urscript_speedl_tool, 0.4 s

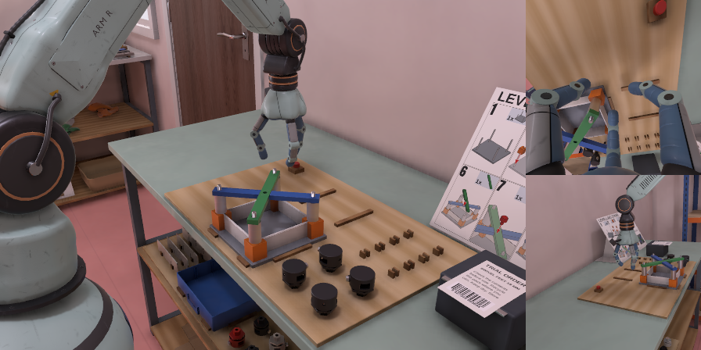R 35 402 962, 0 100 0, 98 0 -21, 59, tips 0 -45 147, 29 17 147, -29 17 147. Base. Camera 517, -1 42 91, 100 3 0

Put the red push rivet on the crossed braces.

speedl(in_tool([0.125, 0.003, 0.024, 0.00, 0.00, 0.00]), a=5)
rq_move(179)
set_thumb([0.000, 0.018, 0.000])
set_index([-0.007, -0.006, -0.002])
set_middle([0.008, -0.006, -0.002])
set_base([0.000, 0.000, 0.000])
